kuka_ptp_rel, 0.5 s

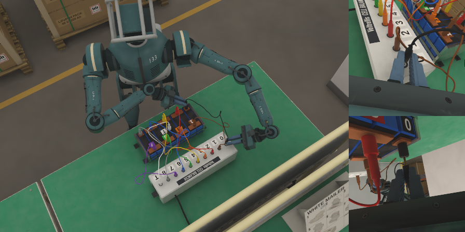R joints 77 8 -99 129 -158 54 -116, 249 185 161, 21 83 -51, -97 24 -1, 10. L joints 89 54 -115 45 -13 99 65, 498 367 154, -11 -89 -45, -99 13 0, 10. Torso joints 371. Base. Camera 1085 72 1617, -47 3 -88, 15 99 -4

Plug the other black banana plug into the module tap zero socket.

R: PTP_REL {A1 -0.10, A2 0.05, A3 -0.13, A4 -0.11, A5 -0.17, A6 -0.16, A7 -0.01}
R: GRIP(0.0)
L: PTP_REL {A1 -0.27, A2 -0.18, A3 0.05, A4 -0.17, A5 0.04, A6 -0.10, A7 -0.14}
L: GRIP(0.4)
